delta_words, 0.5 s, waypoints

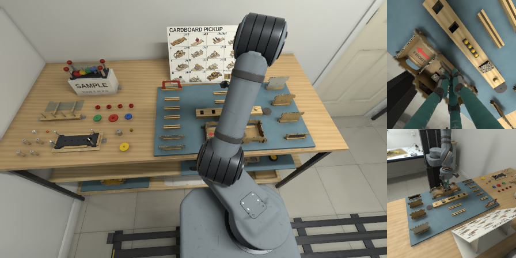R 193 684 503, 1 100 0, -7 0 100, 10. Base. Camera 775, 0 84 54, 100 0 0

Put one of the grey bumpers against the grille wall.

R right 0 tipaway 0 open 10
